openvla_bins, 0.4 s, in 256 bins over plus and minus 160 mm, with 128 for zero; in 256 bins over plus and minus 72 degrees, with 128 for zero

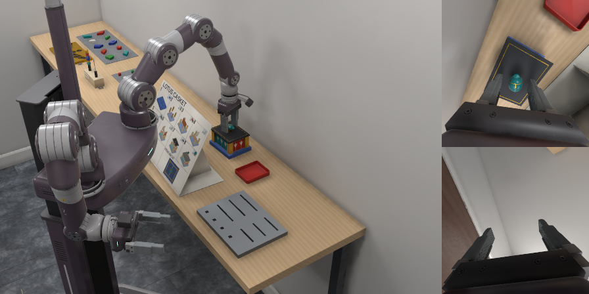R -152 227 1385, 100 9 -4, 9 -61 79, 94. L 36 -86 2174, 2 82 57, -62 45 -64, 54. Base. Camera 1238, -2 -83 -56

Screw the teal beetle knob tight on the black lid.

128 128 128 128 128 128 255 128 128 128 127 124 125 38 128 128 128
